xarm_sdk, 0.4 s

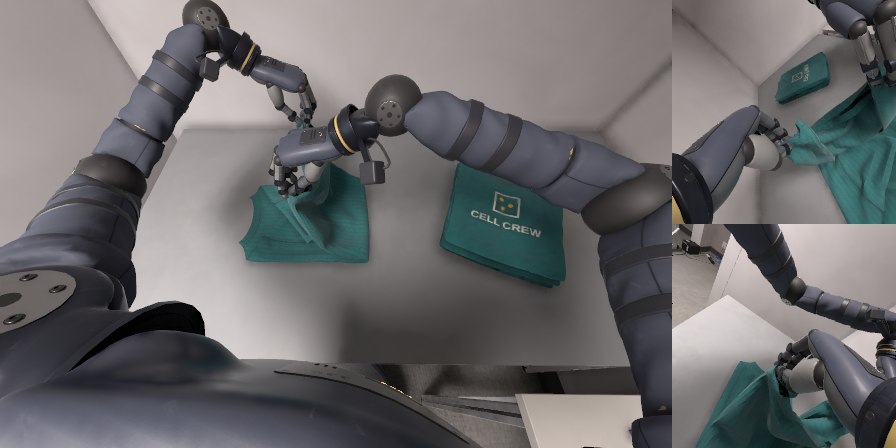R 381 185 246, -6 26 -96, -22 94 27, 0, tips 17 48 121, 24 57 126, 4 55 125, -13 49 121, -27 52 110. L 570 245 248, 5 -18 -98, -28 94 -18, 0, tips 18 -47 121, 20 -59 126, 4 -55 124, -13 -50 121, -27 -52 109. Base. Head 17 57. Camera 117 21 601, 52 16 -84, 29 -96 0
right.set_servo_cartesian([381.3, 184.8, 245.7, 164.6, 0.0, -166.8])
right.set_gripper_position(0)
right.move_thumb(16.9, 48.0, 120.6)
right.move_index(23.5, 57.3, 126.3)
right.move_middle(3.6, 55.4, 125.0)
right.move_ring(-12.9, 49.0, 121.1)
right.move_little(-27.5, 51.6, 109.6)
left.set_servo_cartesian([569.7, 245.3, 247.6, -169.4, -0.2, -163.7])
left.set_gripper_position(0)
left.move_thumb(17.7, -47.2, 120.6)
left.move_index(19.9, -59.4, 126.0)
left.move_middle(3.6, -54.7, 124.4)
left.move_ring(-12.7, -50.5, 121.4)
left.move_little(-27.2, -52.4, 109.5)
base.move(0.0, 0.0, 0.0)
head.move(17.1, 57.4)

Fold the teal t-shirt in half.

right.set_servo_cartesian([369.9, 227.5, 207.3, 166.7, 0.0, -166.5])
right.move_thumb(20.1, 75.4, 103.8)
right.move_index(18.8, 32.5, 114.3)
right.move_middle(4.6, 45.3, 119.7)
right.move_ring(-12.9, 48.9, 121.2)
right.move_little(-27.3, 52.2, 109.6)
left.set_servo_cartesian([555.4, 287.5, 207.8, -165.1, -0.1, -163.7])
left.move_thumb(19.8, -74.1, 103.9)
left.move_index(19.4, -35.4, 115.4)
left.move_middle(4.5, -45.5, 119.6)
left.move_ring(-12.7, -50.8, 121.4)
left.move_little(-27.1, -52.4, 109.5)
base.move(0.1, 0.0, 0.0)
head.move(17.0, 57.4)
